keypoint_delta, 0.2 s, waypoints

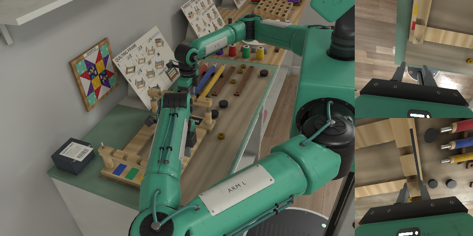R -18 713 1041, 0 100 0, 44 0 90, 28. L -50 666 643, 0 100 0, 46 0 89, 46. Base. Camera 1677, -6 61 79, 99 10 0

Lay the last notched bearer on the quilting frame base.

R500521501513500523488501474 L500500500499500500500501500 B500501500
